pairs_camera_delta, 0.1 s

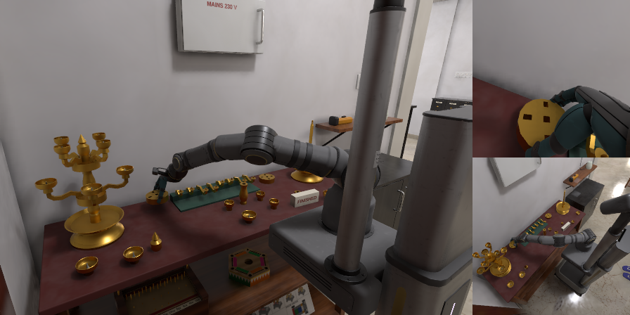R -295 143 1037, -40 90 18, -35 -33 88, 76, tips 12 -3 105, 21 85 105, 5 85 105. Base. Camera 523, 1 -95 -32

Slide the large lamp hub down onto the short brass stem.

position x=+31 y=-60 z=-1 rotation rx=+0.0 ry=+2.5 rz=+0.8 grip=-15 thumb thumb_x=+4 thumb_y=+46 thumb_z=-6 index index_x=-2 index_y=-25 index_z=+2 middle middle_x=+0 middle_y=-23 middle_z=-1 | base forward=+0 left=+0 turn_left=+0.0
